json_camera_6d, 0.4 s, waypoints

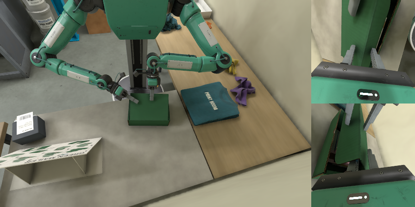R -111 -12 860, 85 52 11, 13 0 -99, 23. L -24 -43 874, -5 85 53, -7 -53 85, 42. Base. Camera 863, 8 -51 -85
{"right": {"position": [-0.111, -0.012, 0.860], "rotation": [0.515, -0.854, 0.070, 0.133, -0.001, -0.991], "gripper": 0.023}, "left": {"position": [-0.024, -0.043, 0.874], "rotation": [-0.996, -0.003, -0.088, -0.073, -0.528, 0.846], "gripper": 0.042}, "base": [0.000, 0.000, 0.000]}

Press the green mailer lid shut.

{"right": {"position": [-0.123, -0.019, 0.858], "rotation": [0.513, -0.856, 0.070, 0.132, -0.002, -0.991], "gripper": 0.023}, "left": {"position": [-0.024, -0.042, 0.874], "rotation": [-0.996, -0.002, -0.090, -0.075, -0.526, 0.847], "gripper": 0.042}, "base": [0.000, 0.000, 0.000]}
